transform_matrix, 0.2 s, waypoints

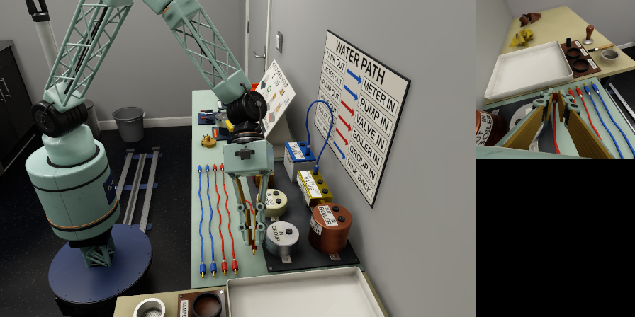R 662 -596 79, -4 -68 -73, -92 30 -24, 13. Camera 554 -1172 701, 10 83 -55, 99 -12 0
matrix: -0.384 -0.923 -0.038 0.662 -0.665 0.305 -0.681 -0.596 0.640 -0.236 -0.731 0.079; gripper: 0.013

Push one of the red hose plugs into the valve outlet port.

matrix: -0.499 -0.866 0.007 0.670 -0.693 0.394 -0.604 -0.590 0.520 -0.307 -0.797 0.087; gripper: 0.000
